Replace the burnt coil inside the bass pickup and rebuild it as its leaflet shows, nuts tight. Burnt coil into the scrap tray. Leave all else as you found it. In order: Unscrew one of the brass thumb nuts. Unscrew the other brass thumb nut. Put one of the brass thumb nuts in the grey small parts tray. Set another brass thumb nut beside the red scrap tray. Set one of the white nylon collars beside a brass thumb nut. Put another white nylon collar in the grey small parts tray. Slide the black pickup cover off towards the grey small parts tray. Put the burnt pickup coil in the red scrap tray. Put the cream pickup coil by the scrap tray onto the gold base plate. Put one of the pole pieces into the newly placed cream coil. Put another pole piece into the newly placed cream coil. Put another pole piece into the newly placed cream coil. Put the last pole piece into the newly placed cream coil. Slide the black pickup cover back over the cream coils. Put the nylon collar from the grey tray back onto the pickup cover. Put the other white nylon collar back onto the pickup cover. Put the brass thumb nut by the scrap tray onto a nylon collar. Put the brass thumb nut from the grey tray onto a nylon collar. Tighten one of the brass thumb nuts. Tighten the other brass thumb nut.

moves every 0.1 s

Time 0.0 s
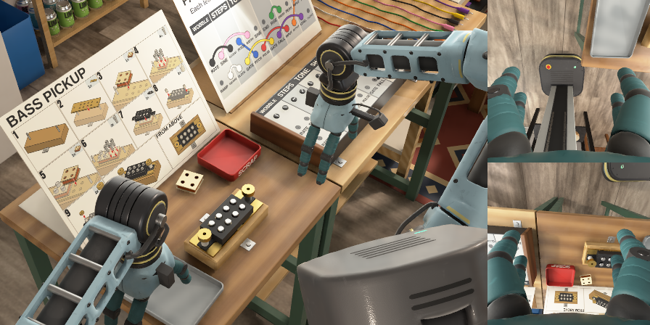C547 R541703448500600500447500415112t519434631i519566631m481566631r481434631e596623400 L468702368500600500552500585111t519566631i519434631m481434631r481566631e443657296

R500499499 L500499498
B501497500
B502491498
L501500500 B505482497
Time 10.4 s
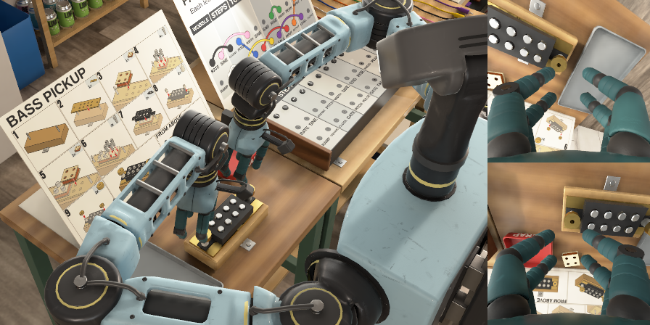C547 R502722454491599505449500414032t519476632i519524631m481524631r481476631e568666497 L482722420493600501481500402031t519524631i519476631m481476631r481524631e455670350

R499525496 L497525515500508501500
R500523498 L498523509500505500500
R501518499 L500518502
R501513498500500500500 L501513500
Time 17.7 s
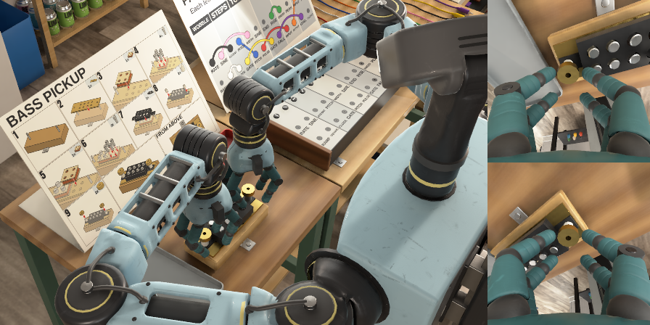C547 R506732446503599488598500519030t519477631i519523631m481523631r481477631e567670497 L487732419504600494588500547030t518523631i519477631m481478631r481523631e456678352

R491499501498574501500 L490499497502574501500
R491500503499574501500 L490500499502574500500
R492500505500575500500 L491500502501574500500
R494500506500574500500e500497500 L491500505500575500500
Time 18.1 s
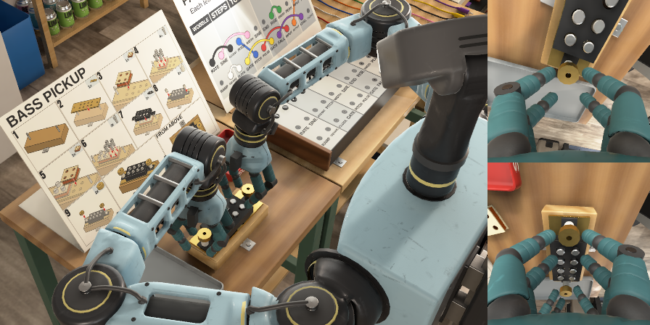C547 R503732447492599490577500436030t519477631i519523631m481523631r481477631e569671498 L484732419498600495592500462030t518523631i519477631m481478631r481523631e456677351

R496500507500574499500e497495499 L493499506500575501500
R497499508500574499500 L495499508500575501500
R499499509500575498500 L497499509500574502500
R501499510500575498500 L499499510499574503500
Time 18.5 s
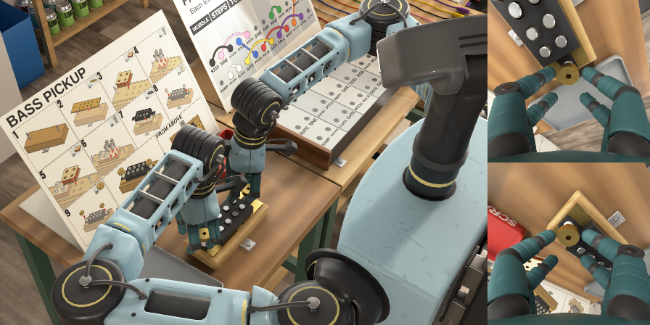C547 R501732450488599500498500400030t519477631i519523631m481523631r481477631e568670497 L481732422494600499528500404030t518523631i519477631m481478631r481523631e456675352

R502500508500561498500 L500499508500561503500
R502500504500537499500 L501499505500537502500
R502500501500516499500 L501499502500516501500
hold
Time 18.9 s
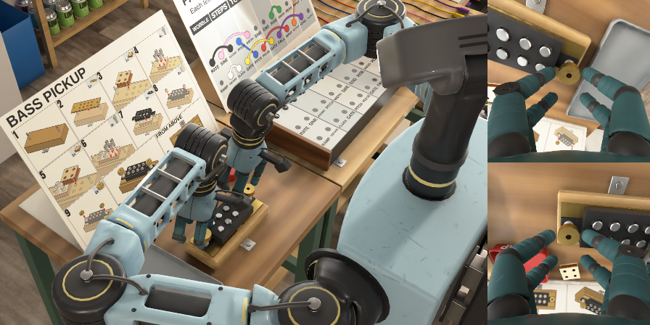C547 R502732453492600505447500415030t519477631i519523631m481523631r481477631e566670496 L481732424492600502474500403030t518523631i519477631m481478631r481523631e456674353

hold
L500500499
Rt500504500i500496500m500495500r500505500 Lt500494500i500505500m500504501r500496501
hold
Rt500504500i500496500r500505500 Lt500494500i500505500m500505500r500495500
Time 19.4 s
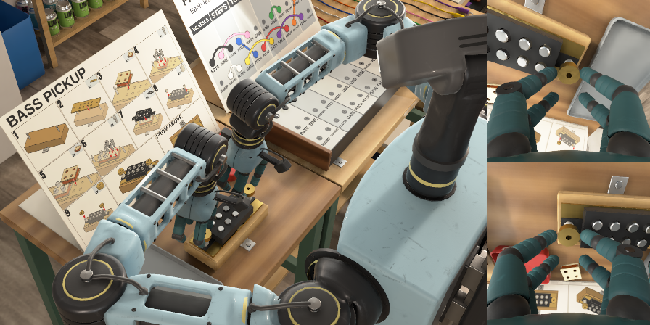C547 R502732453492600505446500416025t519480631i519521631m481520631r481480631e566670496 L481732424492600502473500404023t518520632i519480631m481480631r481521631e456674353

Rt500505500i500496500m500495500r500505500 Lt500498500
Rt500501500i500499500m500499500r500501500 Lt500494497i500508497m500508497r500492497
Rt500504499i500493498m500493498r500507498 Lt500489495i500516494m500514494r500486494
R500499499500496501500t500508497i500486495m500488495r500512495 L501499499500496500500t500486494i500521491m500518492r500482492
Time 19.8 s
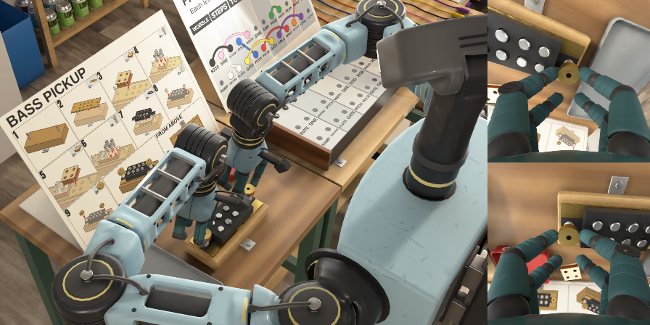C547 R502732453492600505446500416023t519481631i519520631m481517631r481484631e566670496 L481732424492600502473500404020t518518631i519481631m481487629r481513629e456674353

R499499496500476501500t500511495i500482493m500485493r500516493 L501499496500475499500i500520492m500513494r500487494
R499499493501452502500e504498502 L501499493500452498500i500520492m500508497r500492497
R499499491501435503500t500513496i500481493m500491497r500509496e505498502 L502499490501435497500t500490497i500514495m500501500r500499500
R501498490500428503500t500513496i500480493m500492497e507498503 L503499489501428498500t501489496i500515494m500503499r500497499
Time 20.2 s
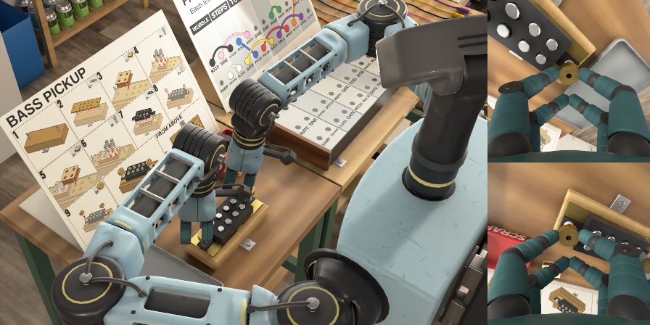C547 R501732451489599501488500401020t519482630i519518630m481507626r481495627e567670497 L481732422493600499518500402019t518517631i519482631m481494627r481506627e456675352

R503498490500426502500e505500502 L506499490501426499500t501488496i500517493m500505498r500495498
R505499490500425501500i500480492e504501502 L508499491500425499500t501487495i500520492m500507497r500493497
R507499491500425501500e500500500 L510499493500425499500
R508499493500425500500 L511499495499426500500e501503503
